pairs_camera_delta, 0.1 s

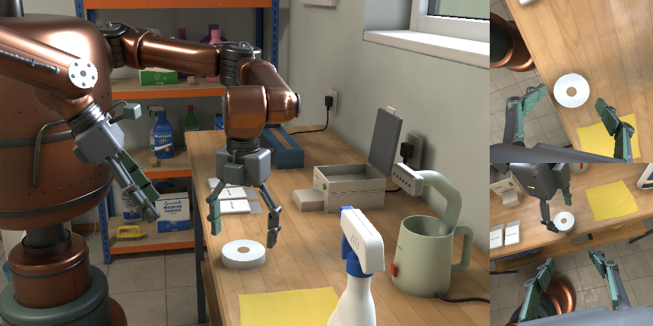R -181 74 928, 50 78 37, 17 33 -93, 80. L -3 146 992, 0 94 33, 90 14 -41, 112. Camera 524, 0 -94 -33

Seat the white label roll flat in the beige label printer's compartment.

R: position x=+0 y=+0 z=+0 | L: position x=+2 y=+9 z=+4
